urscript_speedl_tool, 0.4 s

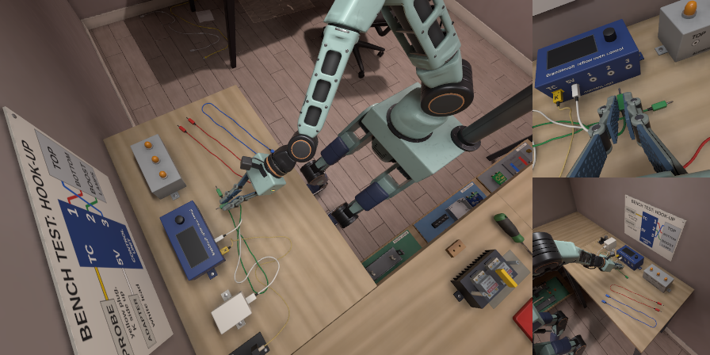R -61 673 190, -65 69 -31, -43 0 90, 10. Camera 744, 7 93 37, 100 -7 0

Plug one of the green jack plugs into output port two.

speedl(in_tool([0.021, -0.012, 0.064, 0.16, 0.00, -0.13]), a=5)
rq_move(255)
